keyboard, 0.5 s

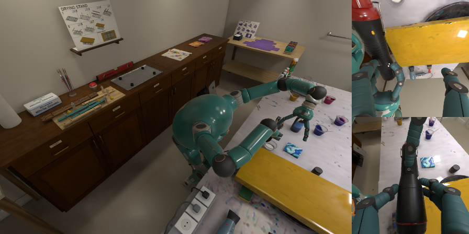R 558 728 668, 52 71 47, 66 0 -75, 41, tips 0 -31 145, 12 26 146, -12 28 146. L 645 688 645, -38 86 -36, 66 -2 -75, 126, tips 0 75 145, 12 -74 146, -12 -74 147. Base. Camera 1007, 0 67 74, 100 0 0

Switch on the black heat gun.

R> x15 L> d2 r2 s3
